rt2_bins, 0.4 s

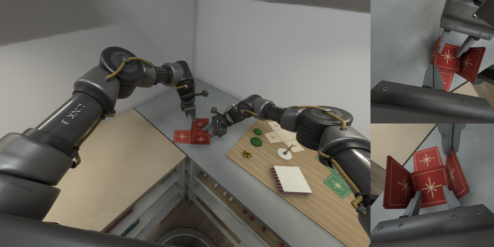R 623 -24 827, -8 67 -74, 99 11 -1, 52. L 666 41 891, 3 -26 -97, -99 -11 0, 0. Base. Camera 129 12 1420, 68 10 -73, 14 -99 0

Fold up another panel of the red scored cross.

0 128 129 123 128 128 128 134 128 128 128 128 128 128 255 128 128 128
